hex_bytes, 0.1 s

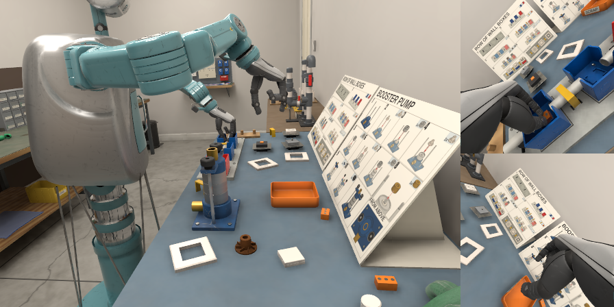R 100 149 815, 0 100 0, 98 0 22, 33, tips 15 13 124, 15 80 125, 6 44 74. L -37 337 1212, 0 100 0, -99 0 12, 0, tips 15 -38 124, 16 -57 126, 6 -43 74. Base. Camera 382, -2 31 95, 100 7 0

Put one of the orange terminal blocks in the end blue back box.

800800800800800800A738008008008008008008008008007F9802800800800800FFF800800800800800800800800800800800800
